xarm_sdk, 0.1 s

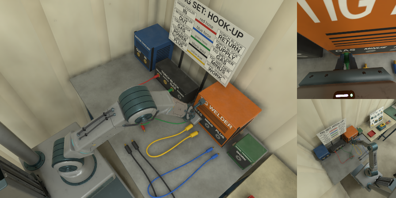R 679 -167 921, 61 -5 -79, -10 -100 -1, 15. Base. Camera 79 -389 1852, 42 41 -81, 75 -66 5
arm.set_servo_cartesian([679.1, -167.2, 921.1, -179.3, -37.5, -6.0])
arm.set_gripper_position(114)
base.move(0.0, 0.0, 0.0)

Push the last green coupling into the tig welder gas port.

arm.set_servo_cartesian([679.6, -167.6, 921.0, -179.3, -37.5, -5.9])
arm.set_gripper_position(353)
base.move(-0.1, 0.0, 0.0)
